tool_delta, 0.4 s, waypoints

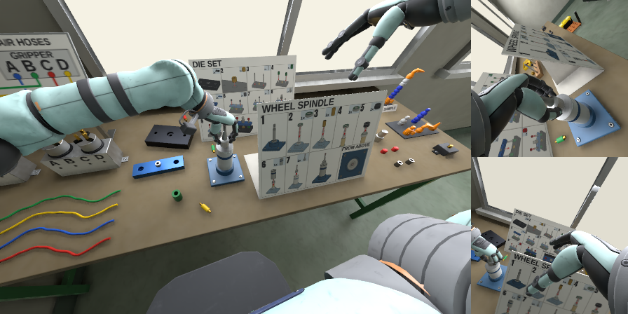R 195 107 312, -47 88 -3, -7 0 100, 81, tips 13 -10 103, 18 89 104, 3 90 105. L -17 330 323, -1 100 0, -92 -1 -38, 20, tips 14 -23 104, 20 -56 105, 5 -56 105. Base. Head -19 44. Camera 493, 4 79 62, 100 -5 0

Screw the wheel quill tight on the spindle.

R500500500500500500500t500500500i500500500 L499498500502500589486t500501500i500501500m500501500 B500500500
